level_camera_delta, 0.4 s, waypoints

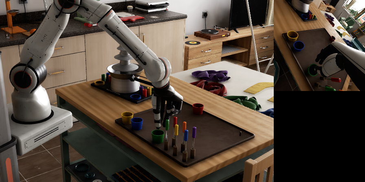R 103 749 1508, -7 99 -12, 44 14 89, 17, tips 21 47 177, 33 85 178, 9 85 178, -14 57 94, -30 55 85. Base. Camera 1703, 0 37 93, 100 0 0

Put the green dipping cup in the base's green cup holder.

R500534500500501500499t500500500i500500500m500500500r500500500l500500500 B500500500
